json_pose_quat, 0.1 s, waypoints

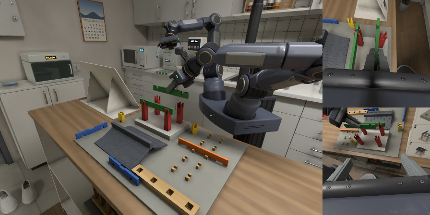R 411 -108 1202, 29 70 -66, 83 -53 -19, 110. L 455 180 1075, 46 -56 -69, -77 -64 1, 7. Base. Camera 610 846 1269, -16 -91 -38, -99 17 1
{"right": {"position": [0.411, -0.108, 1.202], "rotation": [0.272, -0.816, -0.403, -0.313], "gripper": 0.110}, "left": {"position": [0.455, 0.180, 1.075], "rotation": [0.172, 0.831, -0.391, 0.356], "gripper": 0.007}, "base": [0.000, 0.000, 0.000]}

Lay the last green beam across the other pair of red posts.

{"right": {"rotation": [0.272, -0.815, -0.403, -0.314]}, "left": {"position": [0.452, 0.151, 1.058], "rotation": [0.172, 0.828, -0.393, 0.360], "gripper": 0.000}}
